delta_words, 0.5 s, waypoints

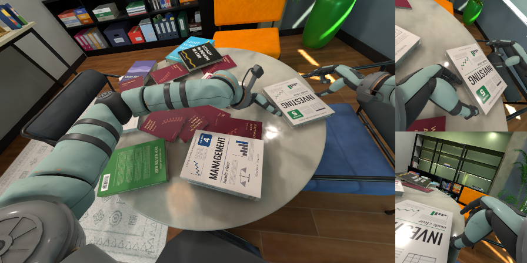R 325 355 373, -52 76 39, 4 -43 90, 36, tips 7 8 104, 13 76 106, 5 37 63. L 184 355 286, 81 40 -42, -17 -53 -83, 39, tips 13 -3 104, 11 -72 105, 5 -36 62. Base. Head 24 36. Camera 1133, -13 83 54, 99 16 0

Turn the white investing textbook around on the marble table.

R left 2 down 1 near 25 cw 9 open 11t514489500i500500500m500500500 L left 7 up 1 away 23 cw 5 tipright 1 open 4t501500500i504493501m500500501 B500500500 E500500
